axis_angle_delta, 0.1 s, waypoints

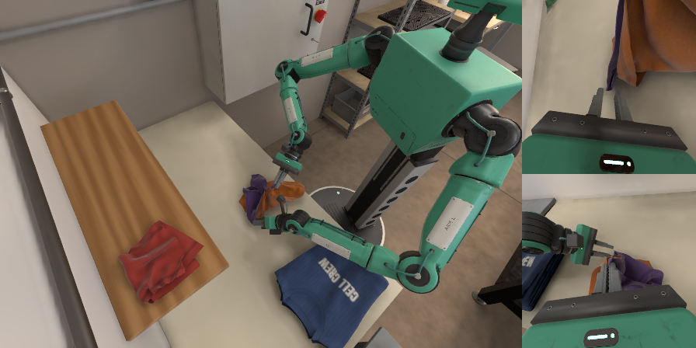R 546 -11 943, 64 51 -57, 62 -79 -1, 3. L 646 76 825, 54 -48 -69, -80 -5 -59, 21. Base. Camera 818 473 1776, -22 -54 -81, -95 31 5

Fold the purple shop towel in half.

right position: 0.0 -0.1 0.0; gripper: 0.1
left position: -2.8 0.7 2.5; rotation: -0.57 0.35 0.74 9.8; gripper: 2.6
base: 0.0 0.0 0.0
